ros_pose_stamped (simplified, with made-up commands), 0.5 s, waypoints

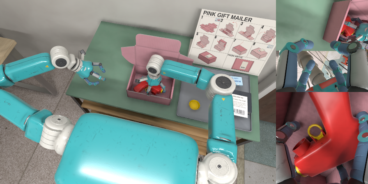R 443 -3 844, 0 0 -100, 97 -24 0, 91, tips 0 -59 123, 80 0 119, 0 45 123, -69 0 122. L 362 251 985, 20 -54 -82, 86 -30 41, 47, tips 0 30 123, 30 0 124, 0 -30 123, -31 0 124. Base. Camera -26 -52 1723, 42 12 -90, 24 -97 -2
right_pose: {position: {x: 0.4427, y: -0.0025, z: 0.8438}, orientation: {x: -0.788, y: -0.616, z: -0.002, w: 0.001}}
right_gripper: {position: 0.0906}
right_thumb: {thumb_x: 0.0000, thumb_y: -0.0591, thumb_z: 0.1228}
right_index: {index_x: 0.0800, index_y: 0.0000, index_z: 0.1189}
right_middle: {middle_x: 0.0000, middle_y: 0.0449, middle_z: 0.1233}
right_ring: {ring_x: -0.0689, ring_y: 0.0000, ring_z: 0.1216}
left_pose: {position: {x: 0.3618, y: 0.2511, z: 0.9854}, orientation: {x: 0.803, y: 0.514, z: -0.064, w: 0.294}}
left_gripper: {position: 0.0468}
left_thumb: {thumb_x: 0.0000, thumb_y: 0.0303, thumb_z: 0.1231}
left_index: {index_x: 0.0303, index_y: 0.0000, index_z: 0.1235}
left_middle: {middle_x: 0.0000, middle_y: -0.0300, middle_z: 0.1231}
left_ring: {ring_x: -0.0308, ring_y: 0.0000, ring_z: 0.1235}
base: {forward: 0.0000, left: 0.0000, turn_left: 0.000}

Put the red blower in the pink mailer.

right_pose: {position: {x: 0.4424, y: -0.0022, z: 0.8448}, orientation: {x: -0.788, y: -0.616, z: -0.004, w: 0.002}}
right_gripper: {position: 0.0993}
right_thumb: {thumb_x: 0.0000, thumb_y: -0.0575, thumb_z: 0.1229}
right_index: {index_x: 0.0964, index_y: 0.0000, index_z: 0.1076}
right_middle: {middle_x: 0.0000, middle_y: 0.0549, middle_z: 0.1233}
right_ring: {ring_x: -0.0886, ring_y: 0.0000, ring_z: 0.1128}
left_pose: {position: {x: 0.3612, y: 0.2512, z: 0.9856}, orientation: {x: 0.802, y: 0.516, z: -0.064, w: 0.295}}
left_gripper: {position: 0.0467}
left_thumb: {thumb_x: 0.0000, thumb_y: 0.0304, thumb_z: 0.1237}
left_index: {index_x: 0.0302, index_y: 0.0000, index_z: 0.1236}
left_middle: {middle_x: 0.0000, middle_y: -0.0297, middle_z: 0.1230}
left_ring: {ring_x: -0.0312, ring_y: 0.0000, ring_z: 0.1236}
base: {forward: -0.0006, left: -0.0001, turn_left: 0.001}
